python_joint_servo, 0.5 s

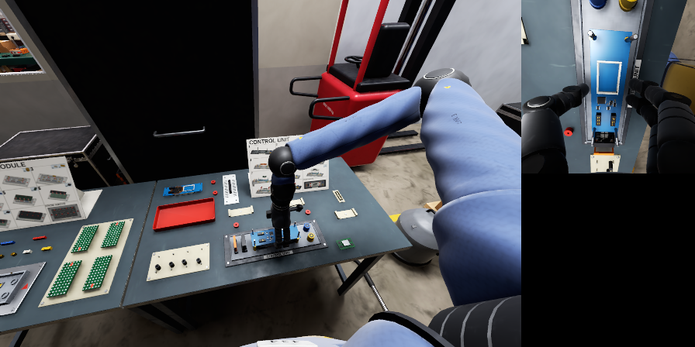R joints 96 39 -119 131 -67 -12 -1, 519 -170 69, -2 1 -100, -100 1 2, 65, tips 0 -45 176, 15 43 178, -15 43 178. Torso joints 809. Base. Head -12 43. Camera 139 -23 780, 71 -14 -69, -20 -98 0
arm.servo_j([1.674, 0.678, -2.075, 2.287, -1.177, -0.204, -0.013])
arm.gripper.move(0.065)
arm.move_thumb(0.000, -0.045, 0.176)
arm.move_index(0.015, 0.043, 0.178)
arm.move_middle(-0.015, 0.043, 0.178)
torso.move(0.809)
base.move(0.000, 0.000, 0.000)
head.move(-0.202, 0.749)

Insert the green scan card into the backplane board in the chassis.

arm.servo_j([1.775, 0.758, -2.054, 2.364, -1.221, -0.118, -0.011])
arm.gripper.move(0.038)
arm.move_thumb(0.000, -0.030, 0.177)
arm.move_index(0.015, 0.029, 0.178)
arm.move_middle(-0.015, 0.028, 0.178)
torso.move(0.807)
head.move(-0.204, 0.750)
